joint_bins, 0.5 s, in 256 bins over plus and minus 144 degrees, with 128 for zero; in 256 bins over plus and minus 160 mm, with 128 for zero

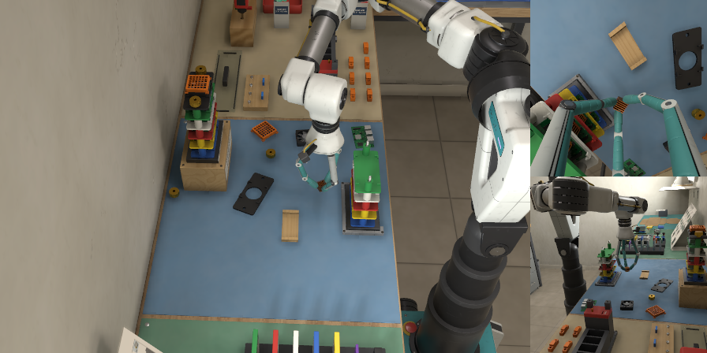R joints 97 52 -105 123 -93 79 -44, 368 -149 75, -1 0 -100, 42 -91 -1, 15, tips 0 -10 198, 14 7 199, -14 7 199. Torso joints 383. Base. Camera 435 868 1283, 5 -65 -76, -100 -4 -2

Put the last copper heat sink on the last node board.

129 139 129 130 129 131 146 0 128 128 128 127 129 128 128 128 128 128 128 128 128
